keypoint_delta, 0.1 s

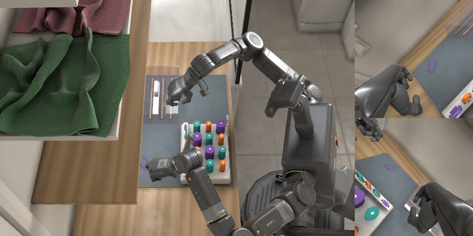R -30 1328 944, 6 100 2, -98 6 -19, 4, tips 17 33 106, 18 61 108, 6 43 74, -10 40 66, -22 39 59. L -98 1368 660, -1 100 3, 97 1 -25, 25, tips 16 -19 106, 16 -75 108, 6 -43 74, -10 -40 66, -21 -39 60. Base. Camera 2328, -3 83 55, 100 3 0

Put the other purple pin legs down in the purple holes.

R499498530494502496486499491t501500500i500499500m500500499r500500500l500500499 L477519528506501513494501491t500501500i500500499m500500500r500500500l500500500 B500500500
